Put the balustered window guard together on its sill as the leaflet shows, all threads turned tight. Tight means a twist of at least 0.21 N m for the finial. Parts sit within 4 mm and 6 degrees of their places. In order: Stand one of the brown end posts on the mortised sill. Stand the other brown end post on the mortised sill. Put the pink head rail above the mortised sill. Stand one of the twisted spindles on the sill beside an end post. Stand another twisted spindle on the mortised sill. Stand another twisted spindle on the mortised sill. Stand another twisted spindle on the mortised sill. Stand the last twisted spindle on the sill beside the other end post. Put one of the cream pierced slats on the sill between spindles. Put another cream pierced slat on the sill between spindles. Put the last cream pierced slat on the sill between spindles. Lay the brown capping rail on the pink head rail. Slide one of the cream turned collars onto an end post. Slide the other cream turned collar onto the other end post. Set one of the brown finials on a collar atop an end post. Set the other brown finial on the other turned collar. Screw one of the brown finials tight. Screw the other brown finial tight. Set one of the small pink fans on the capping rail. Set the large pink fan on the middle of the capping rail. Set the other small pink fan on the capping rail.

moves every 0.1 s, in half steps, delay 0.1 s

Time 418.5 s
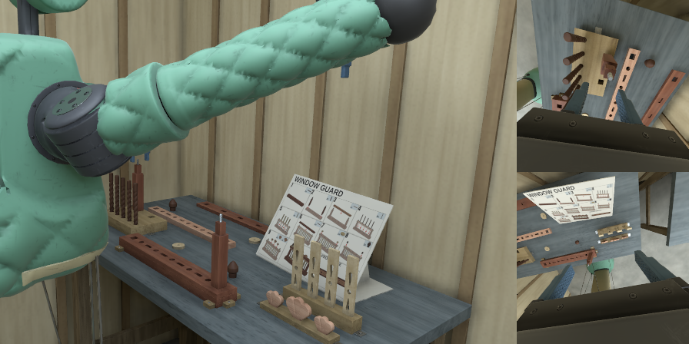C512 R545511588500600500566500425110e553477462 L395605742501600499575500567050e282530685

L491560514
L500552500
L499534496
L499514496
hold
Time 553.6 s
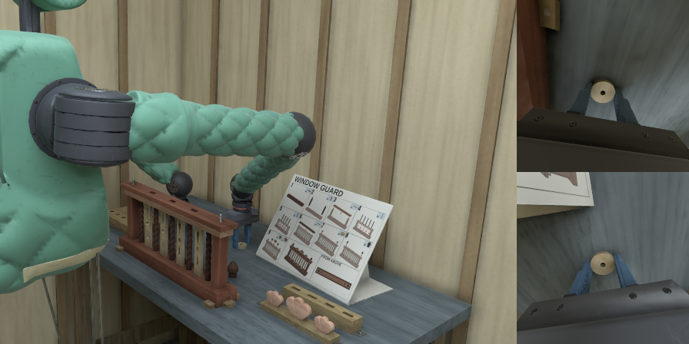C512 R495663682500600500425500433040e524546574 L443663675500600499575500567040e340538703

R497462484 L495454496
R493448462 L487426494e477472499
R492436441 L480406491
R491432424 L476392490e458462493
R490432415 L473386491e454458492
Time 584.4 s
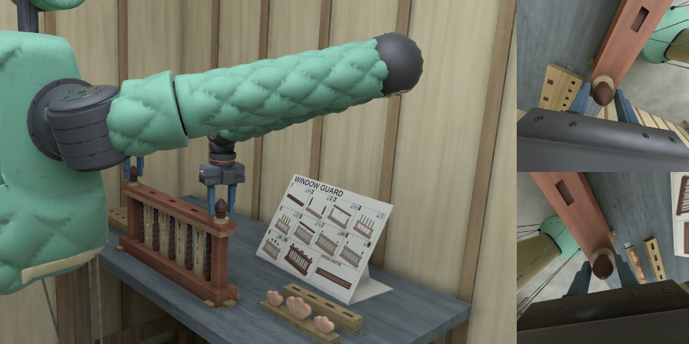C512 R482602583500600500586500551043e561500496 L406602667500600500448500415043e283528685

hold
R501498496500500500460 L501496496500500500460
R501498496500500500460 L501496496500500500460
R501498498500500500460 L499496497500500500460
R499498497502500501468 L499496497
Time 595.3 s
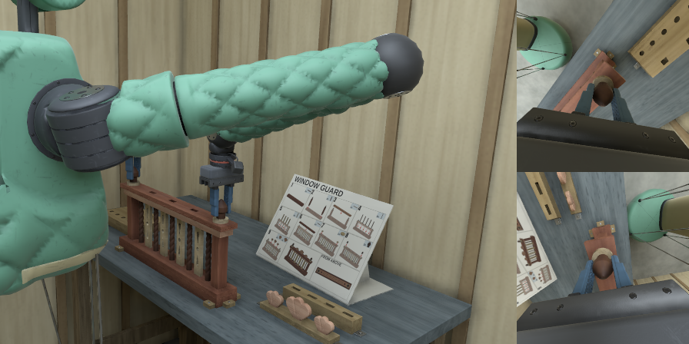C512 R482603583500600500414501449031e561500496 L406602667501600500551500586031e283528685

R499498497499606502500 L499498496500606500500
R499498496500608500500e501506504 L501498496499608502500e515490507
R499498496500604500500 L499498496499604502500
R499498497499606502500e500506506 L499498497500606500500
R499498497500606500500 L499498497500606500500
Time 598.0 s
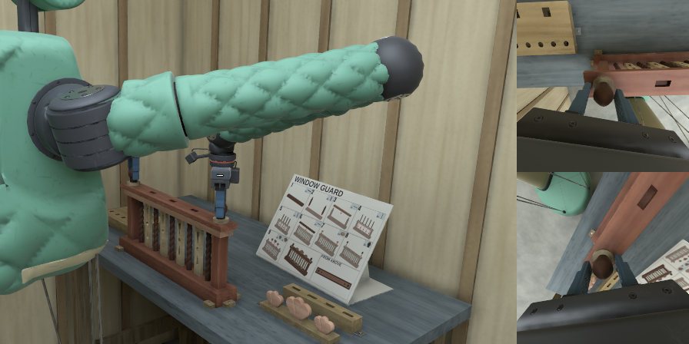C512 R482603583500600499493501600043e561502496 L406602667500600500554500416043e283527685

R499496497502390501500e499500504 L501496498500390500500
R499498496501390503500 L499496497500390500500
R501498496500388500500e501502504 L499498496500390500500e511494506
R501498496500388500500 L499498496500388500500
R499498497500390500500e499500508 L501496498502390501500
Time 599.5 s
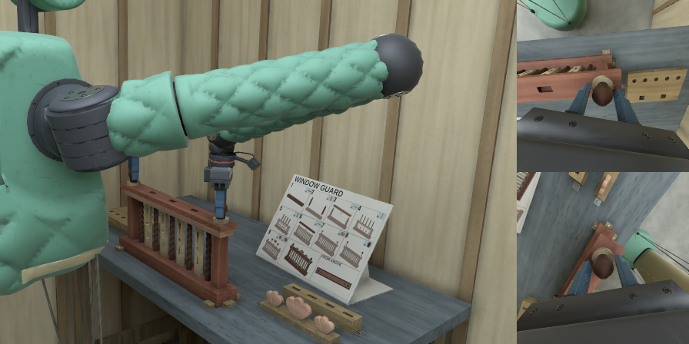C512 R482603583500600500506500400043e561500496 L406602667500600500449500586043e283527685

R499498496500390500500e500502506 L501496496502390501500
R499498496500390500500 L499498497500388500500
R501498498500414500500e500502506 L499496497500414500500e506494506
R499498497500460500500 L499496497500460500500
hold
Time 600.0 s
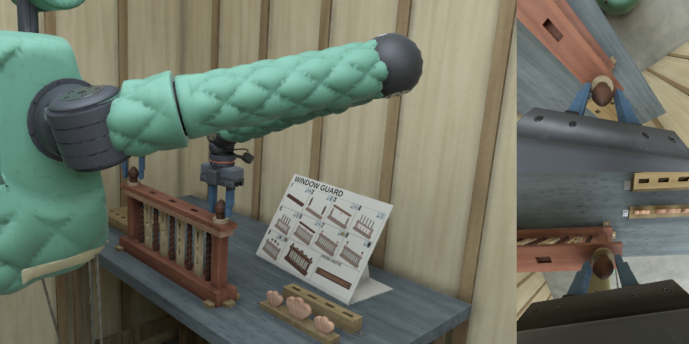C512 R482603583500600500582500442043e561500496 L406602667500600500401500514043e283528685

hold
R501498496500500500460 L501498496500502500460
R501498496500500500460 L501498496500502500460
R499498497502500501460 L499496496502500501460
R499498497502500501490 L499496497503500499463
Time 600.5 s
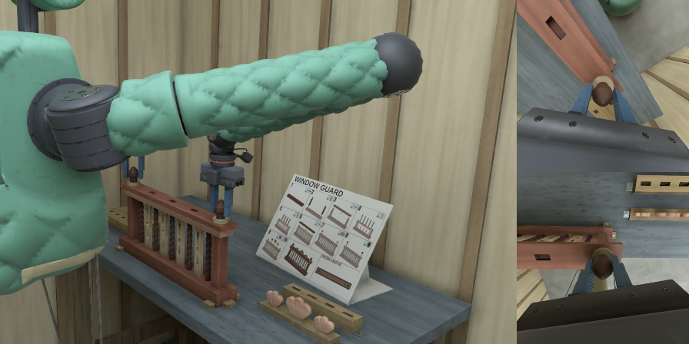C512 R482603583500600499582500443031e561500496 L407602667500600500401500513032e283527686

R499498497500500500490
R499498497500500500490 L499496497500500500500
R499498497500508500500 L501496498500508500500
R499500496502524501500 L501498496500524500500
R499500496502550501500e502506501 L499498496500550500500
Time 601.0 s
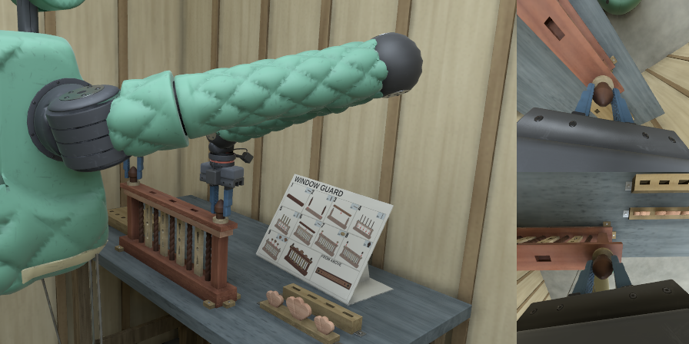C512 R482603583500600499580499440031e561500496 L406602667500600500402500518031e283527685

R499500497500580500500 L499498496500580500500
R499500497500600500500e500504506 L499498497500600500500
R499500497500606500500 L499498497500606500500
R499500497500608500500e501506504 L499498497500606500500e510492507
R499500496500610500500 L499498496500608500500
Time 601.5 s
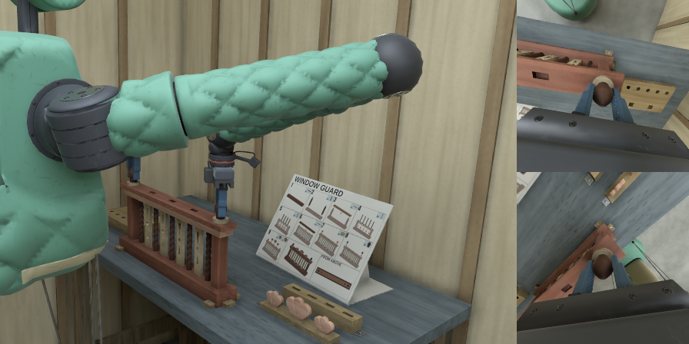C512 R482603583500600500510500400031e561500496 L406602667500600500447500585031e283528685

R501500496500606500500e501506504 L499498496500606500500
R501500496500608500500 L499498496499606502500
R499500497500608500500e499504508 L499498497499606502500
R499500497500608500500 L499498497500608500500
R499500497500606500500e499504508 L499498497500608500500
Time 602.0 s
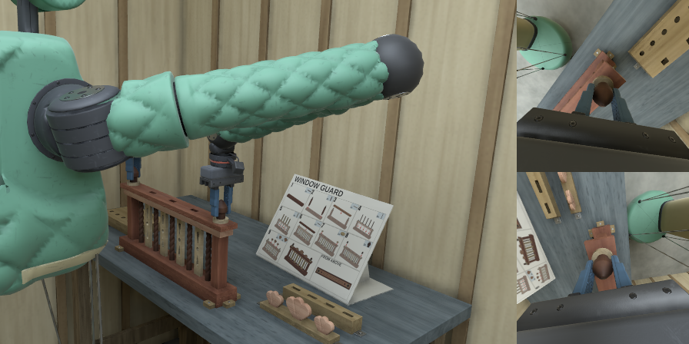C512 R482603583500600500415500447031e561501496 L407602667501600500551499586031e283528685

R499500497500608500500 L499498497500608500500
R499500497498608499500e502508507 L499498497499606502500e514492509
R499500497498610499500 L499496497499608502500
R499500497500606500500e501504504 L499496497500606500500
R499498497500608500500 L499498497500610500500
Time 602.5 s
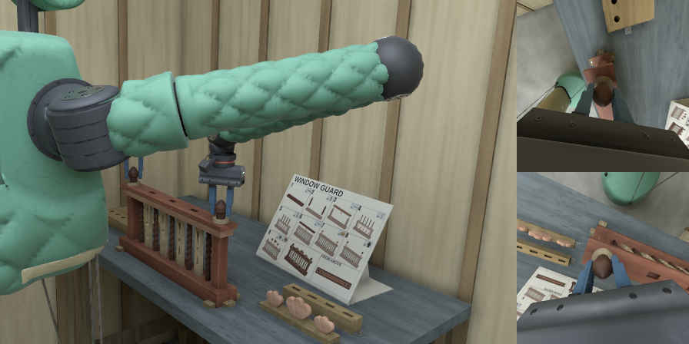C512 R482603583500600499409500542031e561501496 L406602667500600500600500505031e283527685

R499498497500610500500e501506504 L499498496500610500500e513494506
R499498497500612500500 L499498496500610500500
R499500497501612498500e499504508 L499498497502610501500
R497498497501612498500 L499496497500610500500
R499498497500610500500e501506504 L499496497500612500500e511492506
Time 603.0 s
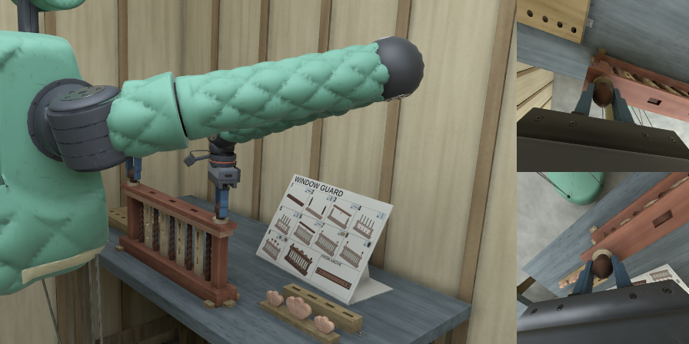C512 R482603582500600500478500597032e561502496 L407602667500600500566500424032e283527685

R499498497500608500500 L499498497500608500500
R501498498500586500500e501506504 L499498497500586500500
R501498498500544500500 L499498497500544500500
hold
hold
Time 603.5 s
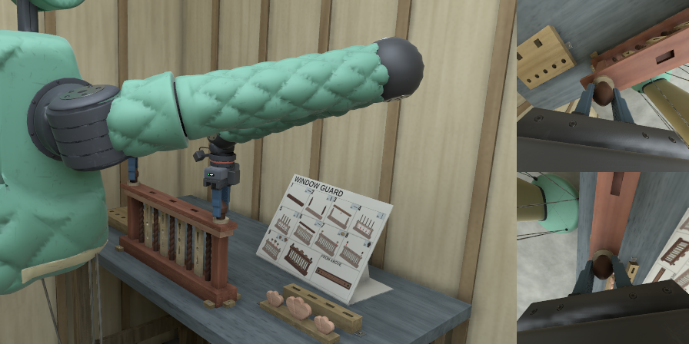C512 R482603583500600499544501590031e561502496 L406602667500600500503500400031e283527685

R499498496500502500516 L501498496500502500516
hold
hold
hold
R501496498 L501494498
R499486497 L499484497
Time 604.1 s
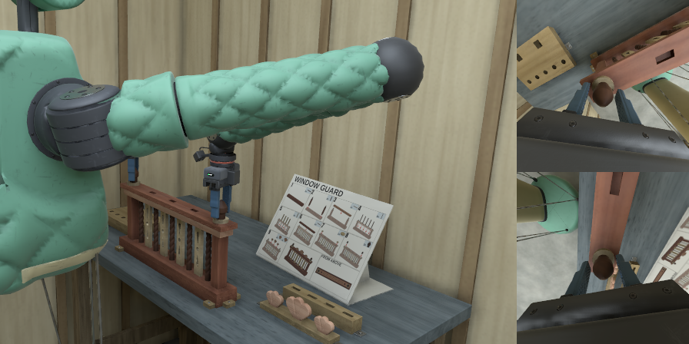C512 R482603582500600499545501590047e561502495 L406603667500600500502500400047e283527686

R499470497 L499470497
R501448496500498500500 L497448497
R504432495500494500500e493466481 L492430498502496501500
R508442494502482501500e495474477 L473428506500484500500
R513464492500470500500e497488482 L451436516500474500500
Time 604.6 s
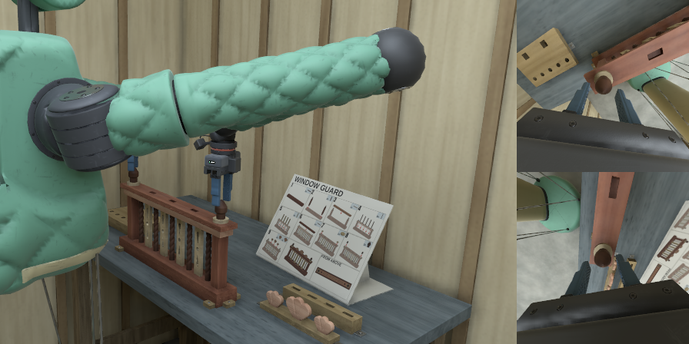C512 R483593582500600500543500590047e560496492 L406592667500600500503500400047e281526684

R515484492500464500500 L440452523500468500500
R517494493500464500500 L438466524500466500500
R520502492500464500500 L436470524500464500500
R520502492500462500500 L436470524499464502500
R518502491500462500500 L436470524499464502500
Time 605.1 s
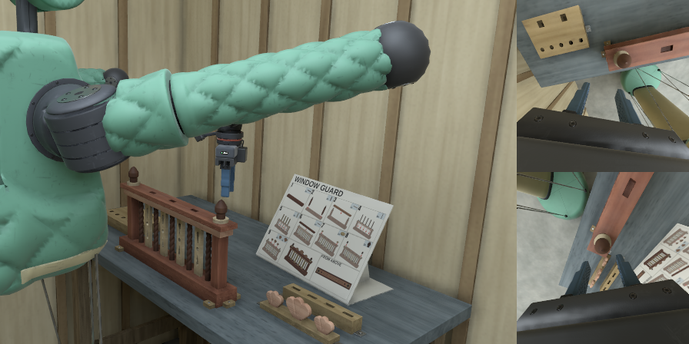C512 R487589581500600500509500600047e561497484 L388580674501600500535500407047e261536670

R518500491500462500500e504506489 L434468523502464501500e458538459
R518500491500464500500e501504490 L434468521502466501500e463540459
R518500491500464500481e504508489 L434468523499466502500e467534464
R516502490500464500500e503510490 L438472522499466502500
R518504491502462501500 L445474522500468500500
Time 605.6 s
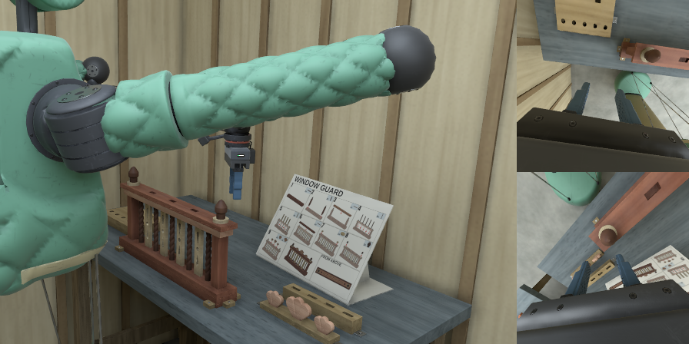C512 R492589579500600499477501597047e561498480 L372572681501600500561500421047e251545659

R520504492502464501500 L460480514500478500500
R520504492501464498500 L475484507501486503500
R518504491501464498500 L487490502
R518506491500464500500
R518508491500462500500e502508494 L499498497500500500500
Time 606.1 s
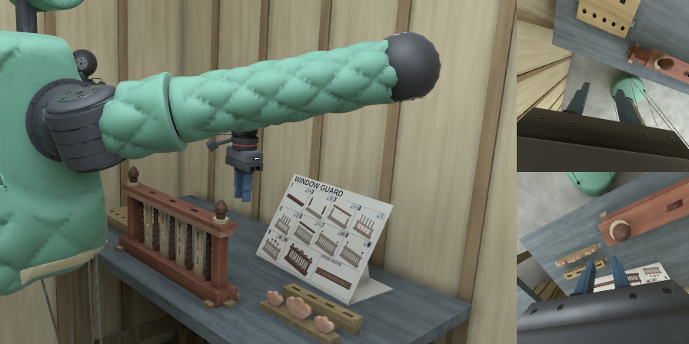C512 R497591578500600500442500581028e562502474 L362568685500600500575500434047e246550653

R518510491500462500500
R516514490500462500500
R516520490500464500500
R518524491500464500500
R518528491500462500500e503514499
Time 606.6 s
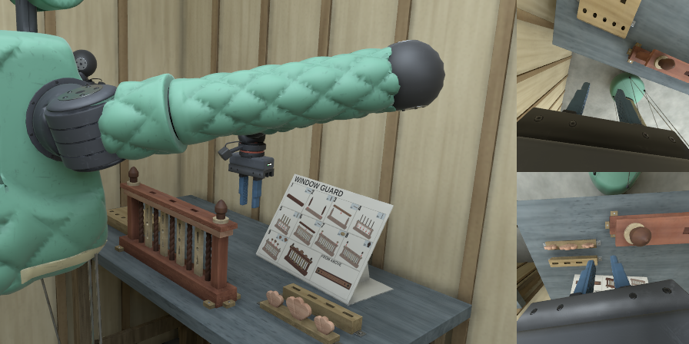C512 R501595576500600499419500559028e563504472 L362568685500600500575500434047e246550653

R518532491502462501500
R517534493502462501500
R518538491500464500500
R518542491500464500500
R518548491500464500500e504524508
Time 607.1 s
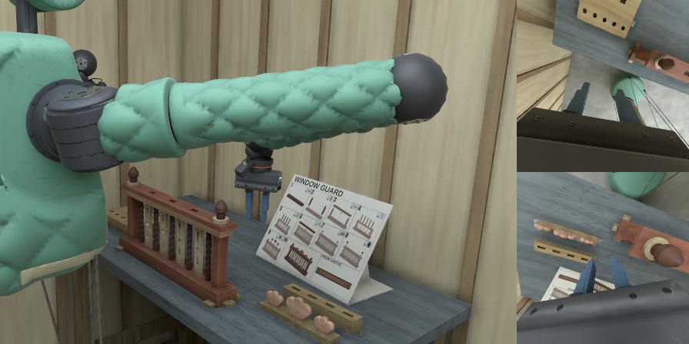C512 R507606574500600499403500524028e564511469 L362568685500600500575500434047e246550653

R518554491501462498500e506524506
R518556491503462499500e504528506
R518556491502464501500e503530505
R518556491500464500500e504528508
R518554491500464500500e503528509
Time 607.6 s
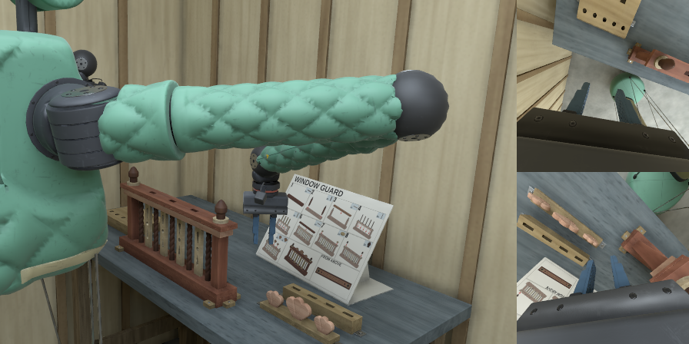C512 R511620573500600500400500492028e565517469 L362569685500600500575500434047e246550653

R518556491500462500500e505522512
R516558490502464501500 L499498496e508494509
R518556491502464501500
R518558491500464500500e503528511
R519552493501462498500e503518518
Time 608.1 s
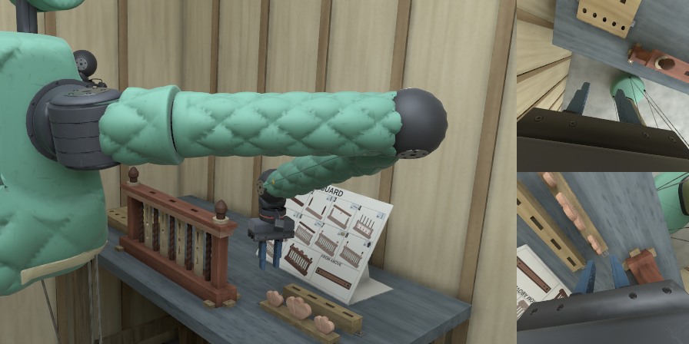C512 R517637571499600500411499455028e566525470 L362568685500600500575500434047e246551653

R517554493501464498500e503532509
R513540494500474500500e503542499 Le508494509
R509530492502482501500e501540496
R504512495502490501500e500520500
Re500506506
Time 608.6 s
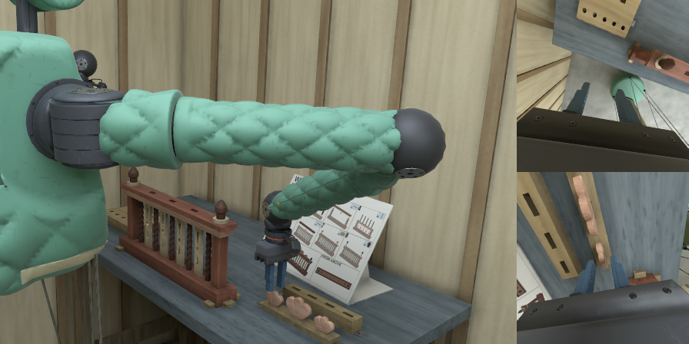C512 R520648570500600500424500435028e566532469 L362569685500600500575500434047e246551653

hold
hold
hold
hold
R501504498
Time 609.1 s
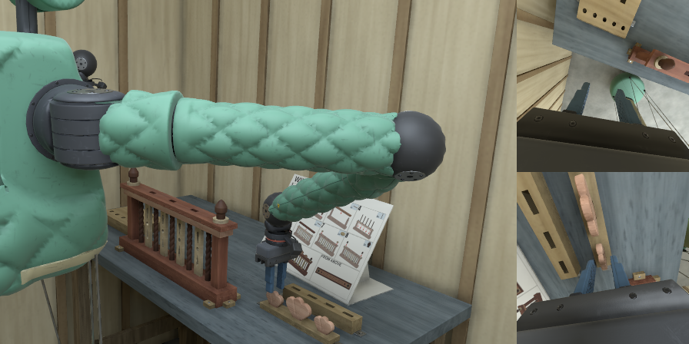C512 R520649570500600500425500433028e566533469 L362568685500600500575500434047e246550653

R501514498
R501522498
R501528498501500498500
R501526498
R501518498
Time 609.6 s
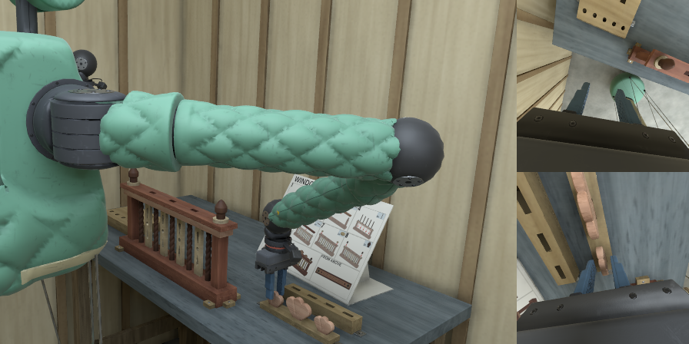C512 R520654570500600500425500433028e566536470 L362568685500600500575500434047e246550653

hold
R499500496
R499498496500500500472
hold
hold
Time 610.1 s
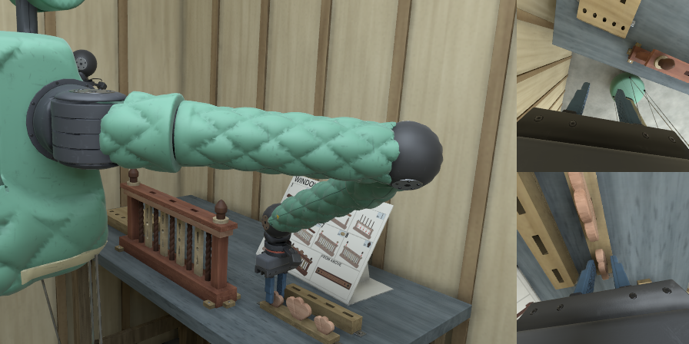C512 R520656570500600500425500433020e566537471 L362568685500600500575500434047e246550653

hold
R501496498
R501486498
R498470499
R491444503
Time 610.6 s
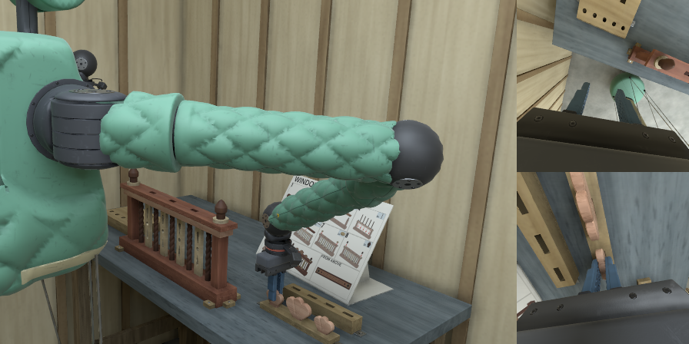C512 R520654570500600500425500434011e566537471 L362568685500600500575500434047e246550653

R484422510e500460506
R470408520e500456519
R461404530e500454534 Le506492508
R459406531e498458539
R457400535e496452545
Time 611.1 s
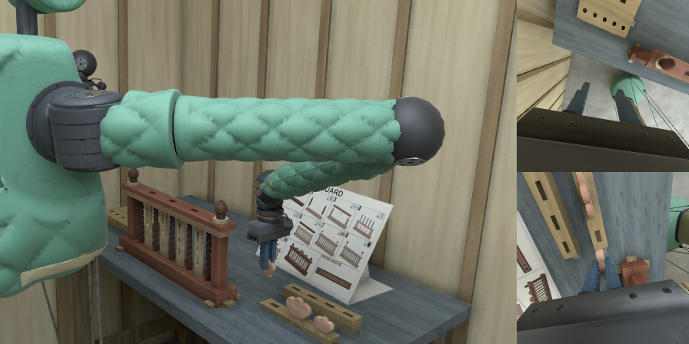C512 R513632576501600500425501434011e566527472 L362568685500600500575500434047e246551653

R455406530e497454541
R456402532e494450546
R454406533e492452550
R451416535e491460554
R439430548e487462580
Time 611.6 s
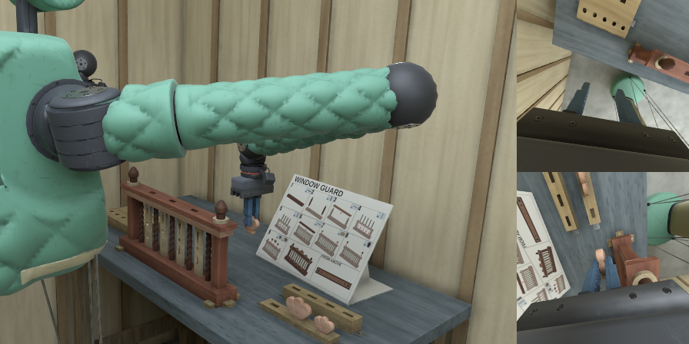C512 R501607585501600500425500434011e564513482 L362568685500600500575500434047e246551653

R425454558e484474602
R417470564e480484615
R419478564e477490612
R417484564e469494616
R414490565e464500619
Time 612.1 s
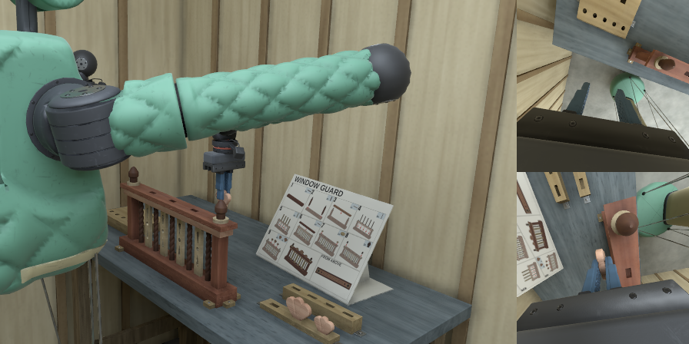C512 R481597602501600499425500434011e560505508 L362569685500600500575500434047e246550653

R412492566e460502617
R415496563e456504612
R417498564e451506608
R416496565e447508605
R417496564e442510601
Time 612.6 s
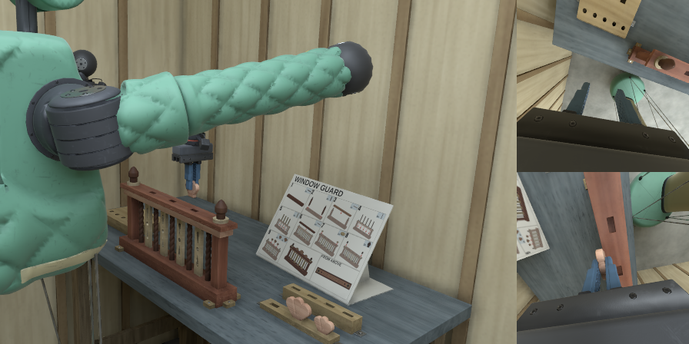C512 R457596621500600499425500434011e548504538 L362569685500600500575500434047e246550653

R415496563e439512598
R414498565e433516598
R414496565e430514593
R420498560e431514585
R432500549
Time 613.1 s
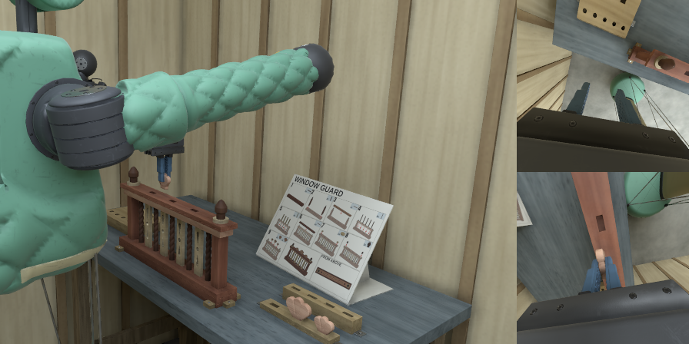C512 R434596640500600499425500433011e531505563 L362569685500600500575500434047e246550653

R459510529
R482518511
R497512501
hold
hold
